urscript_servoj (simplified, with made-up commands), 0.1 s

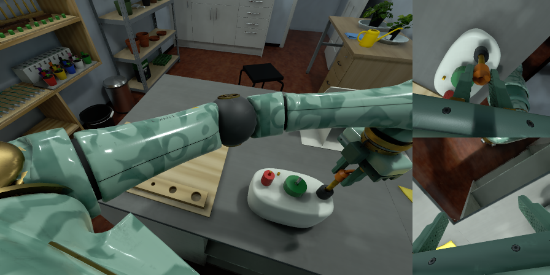R joints 87 78 -90 144 -132 104 -146, 305 -290 189, 0 0 -100, 0 100 0, 110. L joints 85 -13 -69 57 111 -128 -117, 509 -98 224, 0 0 -100, -73 -68 0, 24. Torso joints 312. Base. Head 35 47. Camera 141 45 597, 56 39 -74, 57 -82 0
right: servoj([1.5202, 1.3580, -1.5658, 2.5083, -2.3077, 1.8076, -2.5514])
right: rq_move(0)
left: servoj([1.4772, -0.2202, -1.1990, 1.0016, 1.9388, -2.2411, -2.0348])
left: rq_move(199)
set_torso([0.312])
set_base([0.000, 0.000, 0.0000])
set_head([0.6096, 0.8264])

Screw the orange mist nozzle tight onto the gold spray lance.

right: servoj([1.5209, 1.3576, -1.5652, 2.5073, -2.3066, 1.8083, -2.5525])
left: servoj([1.4708, -0.2214, -1.1990, 0.9994, 1.9309, -2.2399, -2.0573])
left: rq_move(255)
